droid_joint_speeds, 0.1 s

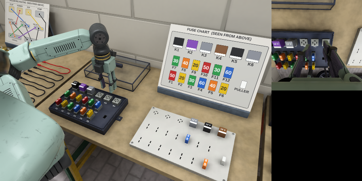R joints -71 113 72 113 62 97 -48, 629 59 99, 0 0 -100, 2 -100 0, 40. Torso joints 583. Base. Camera 80 -411 675, 65 39 -65, 47 -88 -5

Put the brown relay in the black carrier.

[0.64, -0.16, -0.06, -0.02, 0.12, 0.12, -0.64, 0.67, 0.007, 0.000, 0.000, 0.00]
